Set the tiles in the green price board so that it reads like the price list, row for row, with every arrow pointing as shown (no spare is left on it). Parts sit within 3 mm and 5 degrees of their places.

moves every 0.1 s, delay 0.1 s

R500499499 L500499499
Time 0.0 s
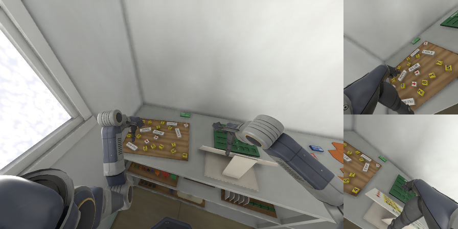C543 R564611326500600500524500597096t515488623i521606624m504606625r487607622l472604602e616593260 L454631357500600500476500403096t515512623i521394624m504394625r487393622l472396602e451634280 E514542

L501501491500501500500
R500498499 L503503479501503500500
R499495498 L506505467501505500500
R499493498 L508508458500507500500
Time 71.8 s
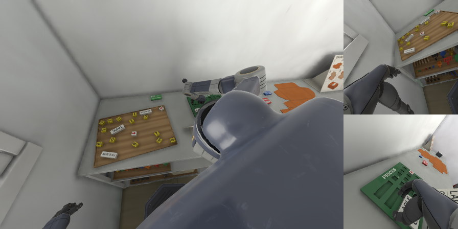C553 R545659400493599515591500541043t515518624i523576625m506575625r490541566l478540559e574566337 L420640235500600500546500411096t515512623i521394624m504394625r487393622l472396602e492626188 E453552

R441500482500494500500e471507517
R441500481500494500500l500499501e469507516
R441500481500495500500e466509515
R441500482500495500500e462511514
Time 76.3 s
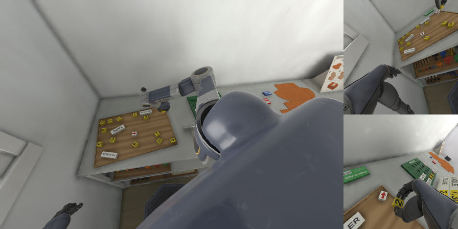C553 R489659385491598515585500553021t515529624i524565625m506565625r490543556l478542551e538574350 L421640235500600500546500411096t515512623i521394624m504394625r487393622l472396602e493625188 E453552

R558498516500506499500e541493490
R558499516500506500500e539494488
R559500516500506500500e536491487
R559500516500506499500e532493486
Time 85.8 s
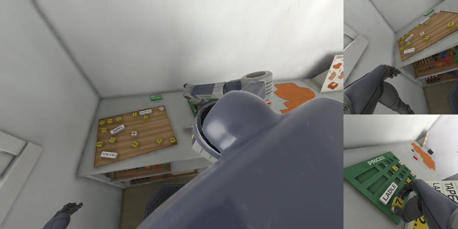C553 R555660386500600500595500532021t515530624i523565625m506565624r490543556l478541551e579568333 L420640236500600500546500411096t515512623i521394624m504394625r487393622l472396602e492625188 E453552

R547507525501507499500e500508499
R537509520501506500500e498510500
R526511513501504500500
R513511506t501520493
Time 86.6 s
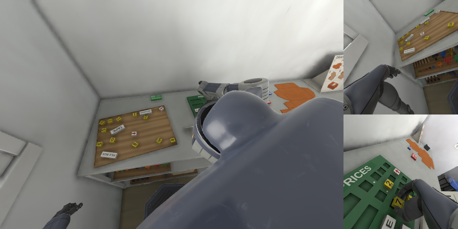C553 R579667399500600500598500521021t515530624i523565625m506566624r490543556l478541551e578574332 L420640235500600500546500411096t515512623i521394624m504394625r487393622l472396602e492625188 E453552

hold
hold
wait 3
R500501499500501500500
R499504499500502500500
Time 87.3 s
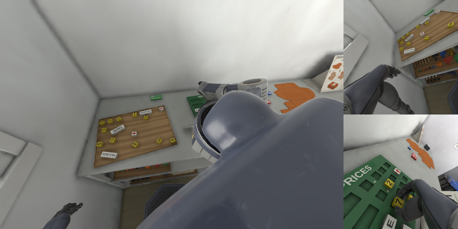C553 R578668399500600500598500521021t515530624i523565625m506566624r490543556l478541551e578575332 L420640235500600500546500411096t515512623i521394624m504394625r487393622l472396602e492625188 E453552

R499505499
R500504499
R500504499
R500503498
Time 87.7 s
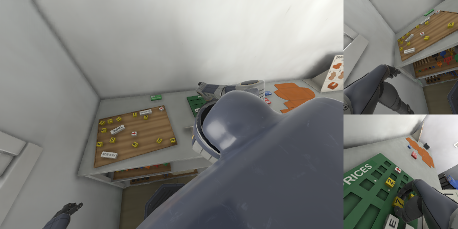C553 R578670399500600500598500519021t515530624i523565625m506566624r490543556l478541551e577576333 L420640235500600500546500411096t515512623i521394624m504394625r487393622l472396602e492625188 E453552

hold
hold
R500500499
hold
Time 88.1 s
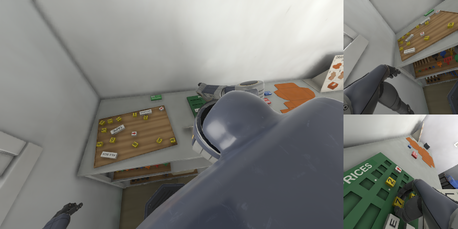C553 R578671399500600500598500519021t515530624i523565625m506566624r490543556l478541551e577577333 L420640235500600500546500411096t515512623i521394624m504394625r487393622l472396602e492625188 E453552

Rt501515496i499492498m500493497
R500499499t500505499i500497499m500497499
Rt500499500i500501500m500501500
R500499499t500498500i500502500m500502500
R500498499t500497500i500503500m500503500
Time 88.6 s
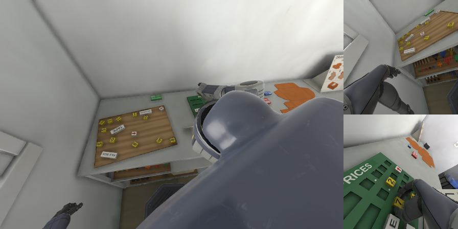C553 R578671399500600500598500519024t515528624i523566625m506567625r490543556l478541551e577577333 L420640235500600500546500411096t515512623i521394624m504394625r487393622l472396602e492625188 E453552

R500497499
R500495499
R500491499t500498500i500501500r500498504l500500503
R500489498r500499503l500499503
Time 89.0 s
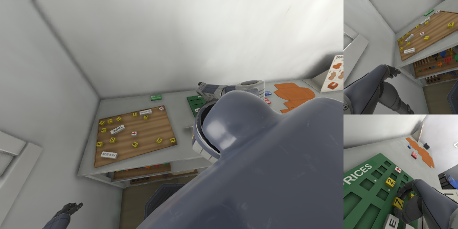C553 R578670399500600500598500519028t515526624i523569625m506569625r490543556l478541551e577576332 L420640235500600500546500411096t515512623i521394624m504394625r487393622l472396602e492625188 E453552

R500492498r500498507l501498506
Rl500499503
Rr500500504l500500503
R500499499r500500502l500500502
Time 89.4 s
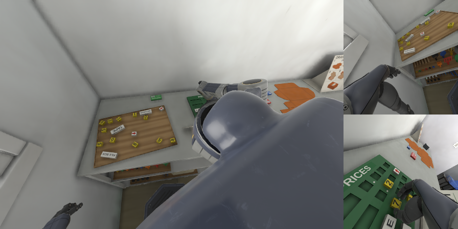C553 R578667399500600500598500519030t514524624i523569625m506569625r490541563l478540556e578575332 L420640235500600500546500411096t515512623i521394624m504394625r487393622l472396602e492625188 E453552

R498497498500499500500t501495500i500505500m500505500r500500502
R488490492499494500500t501491500i500508500m500509500e505488498
R476483486499487500500r500500502l501500501e509480496
R464483478499481500500i500504500e511480493
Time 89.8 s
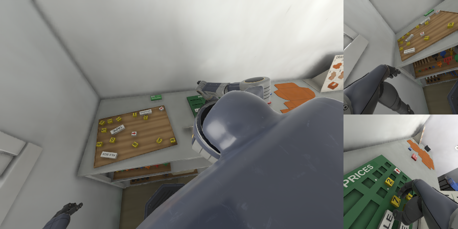C553 R574665397500600499597500526042t515519624i523575625m506576625r490541565l478540558e579573332 L420640235500600500546500411096t515512623i521394624m504394625r487393622l472396602e492625188 E453552

R454487473499476500500e507482496
R450491470498473499500l500499501e502486499 Le501499500
R448494470498473499500e499489502
R448496470498473499500e494493506
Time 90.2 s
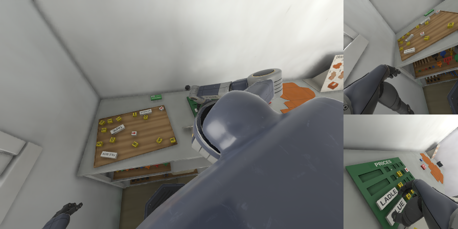C553 R555659386502600497581500559047t515516624i523577625m506578625r490541566l479539559e582565330 L420640235500600500546500411096t515512623i521394624m504394625r487393622l472396602e492626188 E453552

R448497470498473499500e492496508
R448497470499473499500e488497511
R448498469499473499500e485500513
R448499470499473499500e481502515
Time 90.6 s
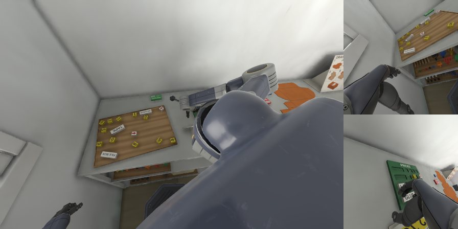C553 R532658373506600497551500586047t515515624i523577625m506578625r490541566l479539560e578562334 L420640235500600500546500411096t515512623i521394624m504394625r487393622l472396602e492625188 E453552

R448500470499473498500e477505517
R448500470499473498500e473506518
R449500469499473498500e470506518
R449501469500473499500e466508517
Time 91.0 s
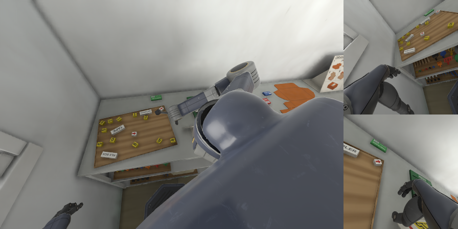C553 R510659360510600499512500599047t515515624i523577625m506578625r490541566l479539560e568564341 L420640236500600500546500411096t515512623i521394624m504394625r487393622l472396602e493625188 E453552

R448501469500473499500e463508516
R449502469500473499500e459508514
R449502469501473499500e458509512
R449503470501473498500e456508510
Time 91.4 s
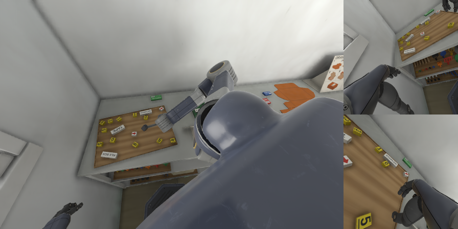C553 R487660347512599503471500596047t515515624i523577625m506578625r490541566l479539560e552568348 L420640236500600500546500411096t515512623i521394624m504394625r487393622l472396602e493625188 E453552

R449503469500473498500e455506507
R449503469501473499500e456505504
R450505470501474499500e455504501
R451506470501474499500e456503498
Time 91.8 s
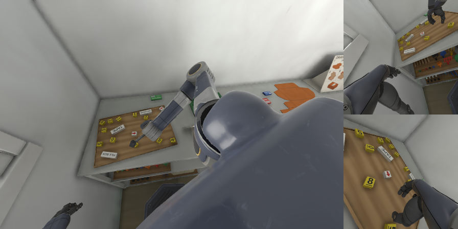C553 R465661335512599510435500576047t515515624i523577625m506578625r490541566l479539560e532571352 L421640235500600500546500411096t515512623i521394624m504394625r487393622l472396602e493625188 E453552

R454507472501475500500e459502495
R464509478501481500500
R476510485501487500500
R489507492500493501500
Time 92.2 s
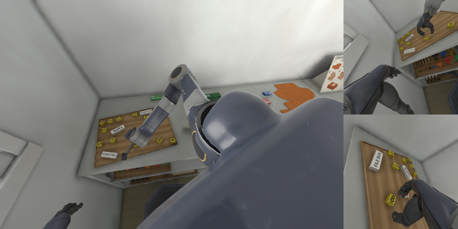C553 R447666324510598515414501551047t515515624i523577625m506578625r490541566l479539560e514572350 L421640235500600500546500411096t515512623i521394624m504394625r487393622l472396602e493625188 E453552

R498504498
hold
R501500500
hold
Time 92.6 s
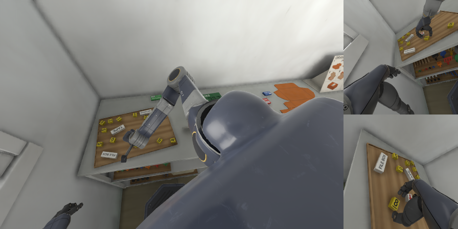C553 R445667323508599515412500548047t515515624i523577625m506578625r490541566l479539560e512574349 L421640235500600500546500411096t515512623i521394624m504394625r487393622l472396602e493625188 E453552

hold
R501506499t500504500i500496500m500497500
R501513499501501500500t500512500i500488500m500489500
R501510499
Rt500502500i500499500m500499500
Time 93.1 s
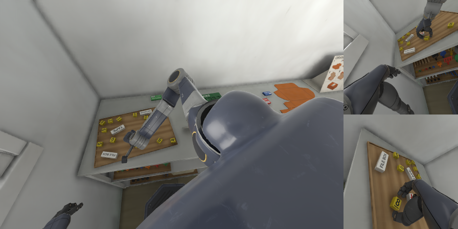C553 R445670323508598515412500548039t515519624i524573625m506574625r490541566l479539560e512577349 L421640235500600500546500411096t515512623i521394624m504394625r487393622l472396602e493625188 E453552

R500500500t501513497i499494498m500495498r500500498l500501498
Rt502526491i498487496m499489496r500500497l501500497
R501497499t504535486i498481494m499483494l501500497e498495501
R501493499r500500497l501501497
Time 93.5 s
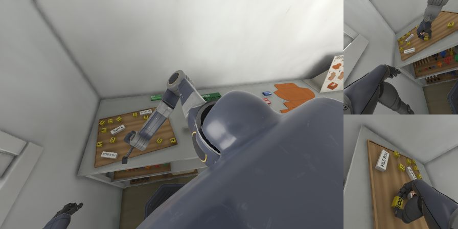C553 R445671324509598516413500549025t516528623i523568625m506569624r490541565l479539558e512578348 L421640235500600500546500411096t515512623i521394624m504394625r487393622l472396602e493625188 E453552

R500487499i498481494m500484494r500500497l501501497
R503482501t503532487r500500497
R514481510500502500500t503530488i498482495m500485495r500500497l500500498
R528484521500505500500t502528489i499484495m499487495r500500497l500500498e529481508
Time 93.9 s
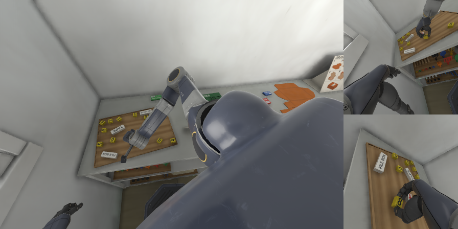C553 R445666324508598516413500549024t516528623i523567625m507568624r490541561l479540555e512574349 L421640235500600500546500411096t515512623i521394624m504394625r487393622l472396602e493625188 E453552

R540488531500508500500t502524491i499487496m499489496l500500498e542479508
R546491536500509500500t501521494i499489497m499491497r500501497l500501498e557488504
R548494538500509500500t501518494i498490497m500492497e562491499
R548496537500509500500t501516495i499491497e563493493
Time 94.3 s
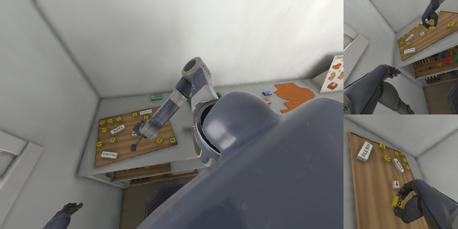C553 R461661336510598515418500557025t516528624i524567625m506568625r490541558l479540552e531567352 L421640235500600500546500411096t515512623i521394624m504394625r487393622l472396602e493625188 E453552

R548496537500510500500t501515496i499492498m500493498r499501499l500501499e560494487
R548496537500510499500t501517495i499491497e558495482
R547497538500509499500t502522493i498489497m499490497r499501499e552494479
R547498538500509500500t502523492m499490496r500501499e542487481
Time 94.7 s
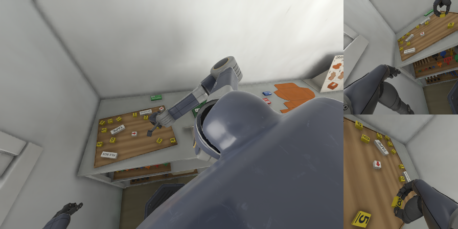C553 R482659353512598513427500569025t515527624i524567625m507568625r490542556l478542551e557564347 L421640235500600500546500411096t515512623i521394624m504394625r487393622l472396602e493625188 E453552

R548499538501510500500t503526491i499486496m499488495e533486481
R548499537501510500500i499486496e532490479
R548498537500509500500e527489480
R548499538500509500500e518488485
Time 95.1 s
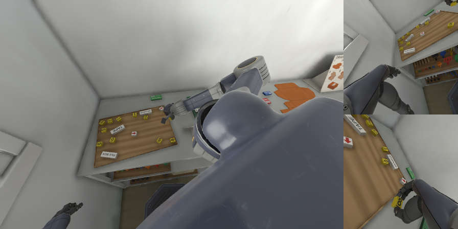C553 R503659369514598511438500578024t515527624i524566625m506567624r490543556l478542551e574559338 L421640235500600500546500411096t515512623i521394624m504394625r487393622l472396602e492625188 E453552

R548500538500509500500t502525492m500489496e509487491
R548500537500510500500e504486495
R547500537501510500500t502523493i498488497m499490497
R547500537501509499500t502522493i498489497
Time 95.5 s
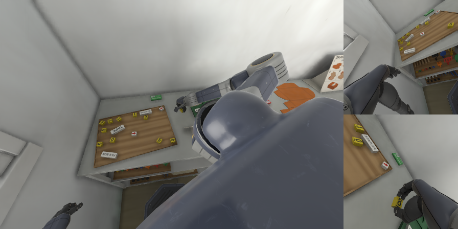C553 R524659386515599508449500586024t515527624i524566625m507567624r490543556l478542551e579553333 L420640236500600500546500411096t515512623i521394624m504394625r487393622l472396602e492625188 E453552

R548501537500509499500t502520494m499491497e495493503
R545501536500509500500t502518495i499490497e495499504
R535501527501507500500t502517495m500492497e494500505
R523500518501505500500e493500506
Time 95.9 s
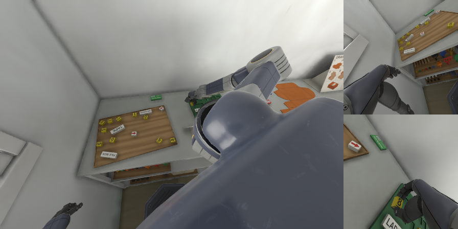C553 R545660403516598506462500592025t515527624i523567625m506568625r490543556l478542551e577550334 L420640235500600500546500411096t515512623i521394624m504394625r487393622l472396602e492625188 E453552

R518500514500504500500i499491498e494501505
R517500513500503500500t502519494i499490497e496504504
R518500513501503500500t502521494i499489497m500491497e499508502
R521501515501504499500e506517497
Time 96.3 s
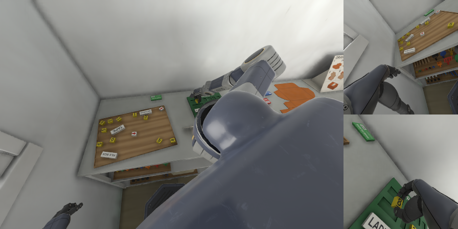C553 R554661410517598506467500595025t516527624i523567625m506567625r490543556l478542551e574551336 L420640235500600500546500411096t515512623i521394624m504394625r487393622l472396602e492625188 E453552

R524503518500505500500
R526503520500505500500e518541486
R527504520500505500500e511541488
R526507519500505500500t501519494e500536495
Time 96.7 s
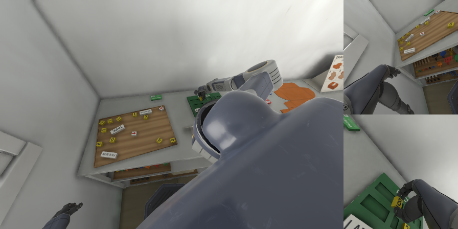C553 R564662418517598505474500597025t516527624i524567625m507567625r490543556l478542551e580562332 L420640235500600500546500411096t515512623i521394624m504394625r487393622l472396602e492625188 E453552

R521510515500504500500e493529501
R511510508501502499500
R503508501
R500505499
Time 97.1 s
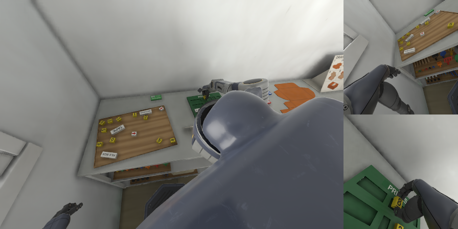C553 R573666425517599503480500598025t515527624i524567625m507567625r490543556l478542551e578575332 L420640235500600500546500411096t515512623i521394624m504394625r487393622l472396602e492625188 E453552

R500502499
hold
hold
hold
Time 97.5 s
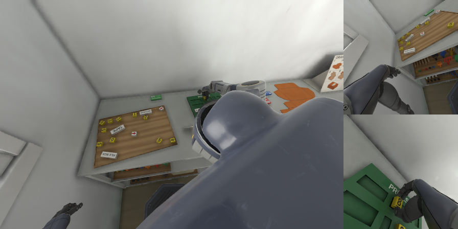C553 R573668425518598504480500598025t515527624i524567625m507567625r490543556l478542551e578576332 L420640235500600500546500411096t515512623i521394624m504394625r487393622l472396602e492625188 E453552

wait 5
R499499498
hold
hold
R500500499500502500500
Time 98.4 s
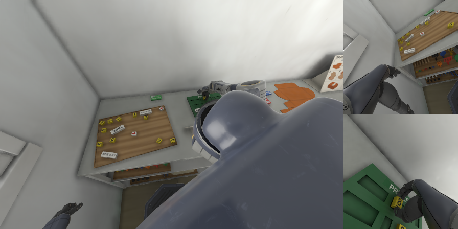C553 R572668425518598504480500598025t515527624i524567625m507567625r490543556l478542551e578576332 L420640235500600500546500411096t515512623i521394624m504394625r487393622l472396602e492625188 E453552

R500502498500503500500t502518495i499490498
R500503498500502500500
R500504499500501500500
R500504499m499492497
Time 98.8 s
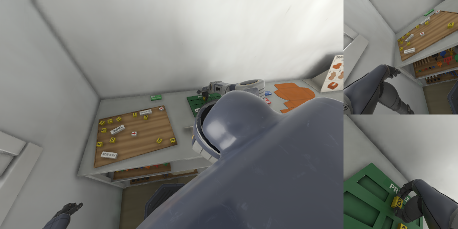C553 R573669425518598503483500599025t516527624i524567626m507567625r490543556l478542551e577576333 L420640235500600500546500411096t515512623i521394624m504394625r487393622l472396602e492625188 E453552

R500503498t502517495i498491497
R500501499t502516496m499493498
Rt502515496i499492498
Rt502517496i499491498
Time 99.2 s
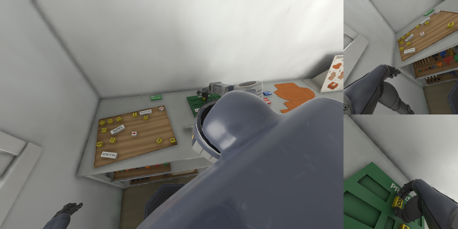C553 R573671425518598503483500599025t516527624i523567625m506567625r490543556l478542551e576578333 L420640235500600500546500411096t515512623i521394624m504394625r487393622l472396602e492625188 E453552

Rt502518494m500492497
Rt501514496i499493498m500494498
R500500498t500505499i500498499m500498499
R500499498t500499500i500501500m500501500
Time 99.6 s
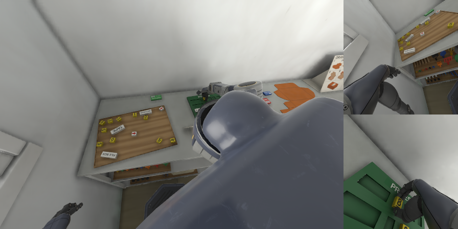C553 R573671425517598503483500599025t516527624i523566625m506567625r490543556l478542551e576578333 L420640235500600500546500411096t515512623i521394624m504394625r487393622l472396602e492625188 E453552

Rt500498500i500502500m500502500
Rt500497500i500503500m500503500
R500497499t500496500i500505500m500504500
R499494499t500491500i500511500m500508500r500500503l500498504
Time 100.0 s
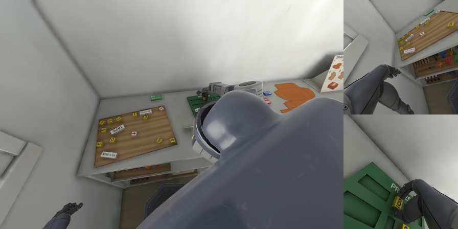C553 R573671425518598503483500599030t516524624i523568625m506570625r490543556l478542551e576578333 L420640235500600500546500411096t515512623i521394624m504394625r487393622l472396602e492625188 E453552

R496485497500498500500t500493500i500509500r500499503l500499503
R490477492500495500500i500505500r500498507l501498506
R476478480500488500500r500499504l500499503e516474490
R462484469500481500500e517476487
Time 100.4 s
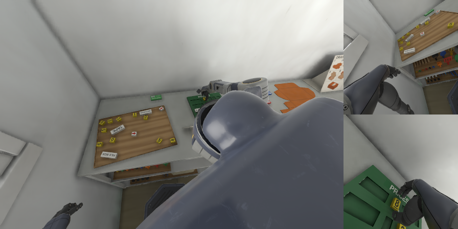C553 R571665424518598504480500598046t515517624i523578625m506577625r490541560l478540554e579572332 L420640235500600500546500411096t515512623i521394624m504394625r487393622l472396602e492625188 E453552

R454489464500477501500r500500502l500500502e515484487
R452492464500476501500e514493485
R451495464500475500500r500500502e511499487
R451496464500475500500r500500502l501500502
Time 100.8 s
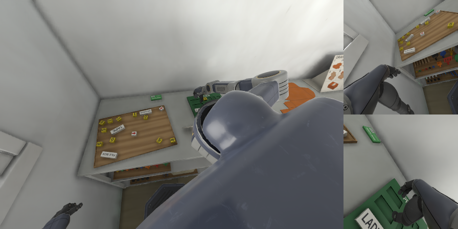C553 R552660410515598509450500587047t515516624i523578625m506577625r490541563l478539558e585564327 L420640235500600500546500411096t515512623i521394624m504394625r487393622l472396602e492625188 E453552

R451497463499476501500
R451497463499476501500e504510494
R452497463500475500500r500499501e501507498
R452498464500475500500e498510501
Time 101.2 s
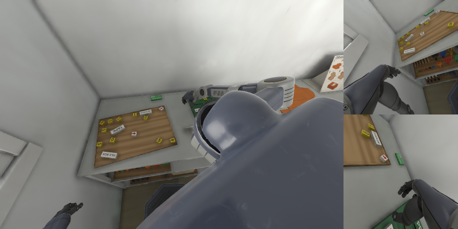C553 R531659395511598514422500563047t515516624i523578625m506577625r490541565l479539559e588566323 L420640235500600500546500411096t515512623i521394624m504394625r487393622l472396602e492625188 E453552

R451499464500476501500e495513504
R451499464500476501500e493511507
R453499464499476500500e489511511
R452500463499476500500e485512514
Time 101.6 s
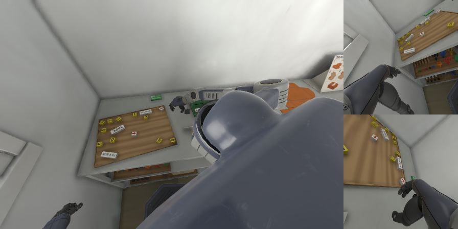C553 R510658380505598517405500530047t515516624i523578625m506577625r490540566l479539560e586570325 L420640235500600500546500411096t515512623i521394624m504394625r487393622l472396602e492625188 E453552

R452500464500476500500e482511516
R453500464500476500500e478512518
R453500464500476500500e474511520
R452500464500476501500e470511521
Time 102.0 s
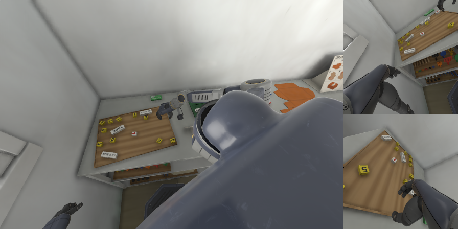C553 R489659365499598518400501493047t515516624i523578625m506577625r490540566l479539560e578574332 L420640236500600500546500411096t515512623i521394624m504394625r487393622l472396602e492625188 E453552

R453501464500476501500e466511521
R453502464500476500500e460512521
R452501465500476500500e456513519
R453501465500476500500e452514516
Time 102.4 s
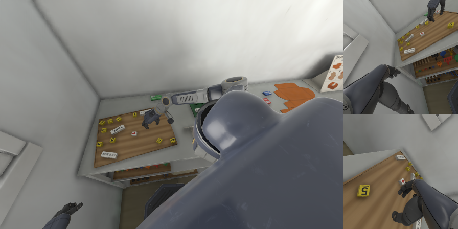C553 R468660349493598516409500458047t515516624i523578625m506577625r490540566l479539560e563579341 L421640235500600500546500411096t515512623i521394624m504394625r487393622l472396602e492625188 E453552

R453501464500476500500e449513513
R453502464500476500500e445511510
R453503465500476501500e441511505
R453503465500476501500e439511500
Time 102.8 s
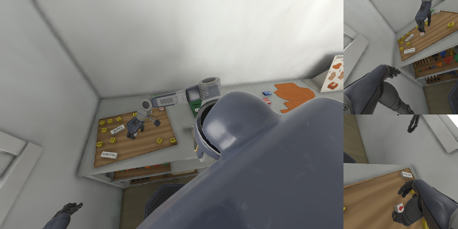C553 R447661334488599512431501428047t515516624i523578625m506577625r490540566l479539560e541584348 L421640235500600500546500411096t515512623i521394624m504394625r487393622l472396602e493625188 E453552

R453503465500476500500e436510494
R453504465500476500500e433508487
R454506465500476500500e433506480
R456507467500478500500e435506473
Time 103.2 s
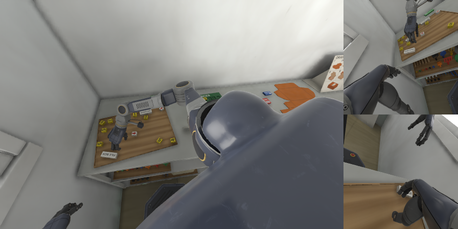C553 R426663319485599507461500408047t515516624i523578625m506577625r490540566l479539560e513588345 L421640235500600500546500411096t515512623i521394624m504394625r487393622l472396602e493625188 E453552

R465507474500483501500e448505473
R477508482500488501500e464503477
R490507491500494501500
R498504497
